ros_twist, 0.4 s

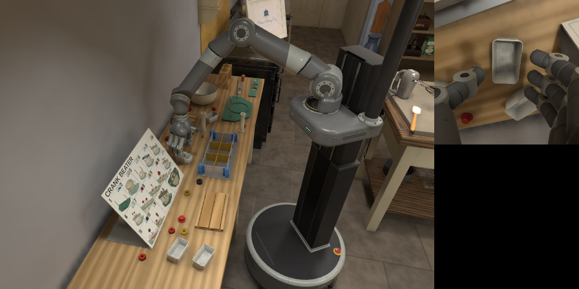R 601 -286 88, 2 2 -100, 76 65 3, 60, tips 0 -43 176, 30 40 178, 0 41 178, -30 40 178. Base. Camera 847 910 1036, -27 -75 -61, -94 33 1

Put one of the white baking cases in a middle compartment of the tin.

twist: {linear: {x: 0.003, y: 0.003, z: -0.072}, angular: {x: 0.00, y: 0.00, z: -0.02}}
gripper: {position: 0.061}
thumb: {thumb_x: 0.000, thumb_y: 0.000, thumb_z: 0.000}
index: {index_x: 0.000, index_y: 0.000, index_z: 0.000}
middle: {middle_x: 0.000, middle_y: 0.000, middle_z: 0.000}
ring: {ring_x: 0.000, ring_y: 0.000, ring_z: 0.000}
cmd_vel: {linear: {x: 0.000, y: 0.000}, angular: {z: 0.000}}
